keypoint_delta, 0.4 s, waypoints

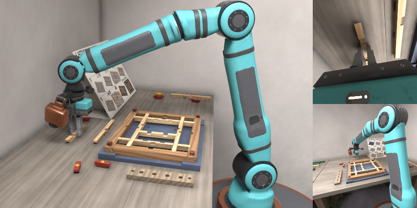R -265 448 984, 0 100 0, 98 0 -21, 13. Camera 1264, 1 32 95, 100 -4 0

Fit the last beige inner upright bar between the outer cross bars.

R545437504515499501486499497
